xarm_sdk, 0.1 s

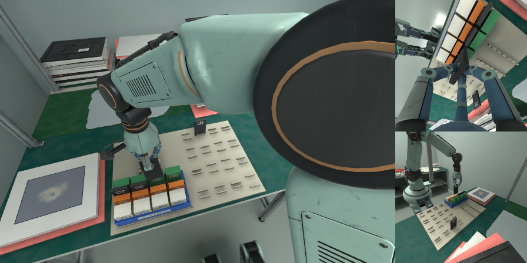R 363 255 976, -6 1 -100, 100 1 -5, 7, tips 0 -17 147, 7 6 145, -6 6 146. Base. Camera 52 190 1437, 63 -17 -75, -26 -96 0
arm.set_servo_cartesian([363.3, 254.9, 975.7, -176.8, -0.7, 90.3])
arm.set_gripper_position(42)
arm.move_thumb(0.0, -16.9, 147.1)
arm.move_index(7.3, 5.9, 145.1)
arm.move_middle(-6.2, 5.7, 145.7)
base.move(0.0, 0.0, 0.0)

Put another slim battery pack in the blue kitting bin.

arm.set_servo_cartesian([364.4, 253.6, 967.5, -176.4, -0.8, 89.8])
arm.set_gripper_position(0)
arm.move_thumb(0.0, -9.3, 143.8)
arm.move_index(2.7, 1.8, 142.2)
arm.move_middle(-0.2, -0.3, 141.7)
base.move(0.0, -0.1, 0.0)
